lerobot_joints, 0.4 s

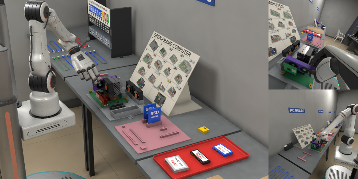R joints -42 -4 136 -67 92 138, 401 70 907, 32 -12 -94, -13 -99 8, 11, tips 22 50 176, 34 83 178, 10 83 177, -14 60 79, -31 59 72. Torso joints 434. Base. Camera -630 -1909 1888, 50 76 -42, 84 -55 0
{"j1.pos": -42.2, "j2.pos": -3.8, "j3.pos": 135.7, "j4.pos": -67.4, "j5.pos": 92.3, "j6.pos": 137.9, "grip.pos": 8, "thumb_x.pos": 21.5, "thumb_y.pos": 50.5, "thumb_z.pos": 176.1, "index_x.pos": 33.8, "index_y.pos": 82.9, "index_z.pos": 177.7, "middle_x.pos": 10.1, "middle_y.pos": 83.1, "middle_z.pos": 177.2, "ring_x.pos": -14.0, "ring_y.pos": 60.0, "ring_z.pos": 79.3, "little_x.pos": -31.1, "little_y.pos": 59.3, "little_z.pos": 71.9, "t1.pos": 434.3, "forward.pos": 0.0, "left.pos": 0.0, "turn_left.pos": 0.0}

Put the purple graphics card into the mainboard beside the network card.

{"j1.pos": -42.2, "j2.pos": -3.9, "j3.pos": 136.0, "j4.pos": -67.2, "j5.pos": 91.5, "j6.pos": 138.3, "grip.pos": 0, "thumb_x.pos": 27.5, "thumb_y.pos": 91.5, "thumb_z.pos": 158.1, "index_x.pos": 29.4, "index_y.pos": 62.3, "index_z.pos": 169.8, "middle_x.pos": 7.1, "middle_y.pos": 62.1, "middle_z.pos": 167.2, "ring_x.pos": -14.2, "ring_y.pos": 60.3, "ring_z.pos": 79.1, "little_x.pos": -30.6, "little_y.pos": 59.3, "little_z.pos": 71.8, "t1.pos": 434.4, "forward.pos": 0.0, "left.pos": -0.2, "turn_left.pos": 0.0}
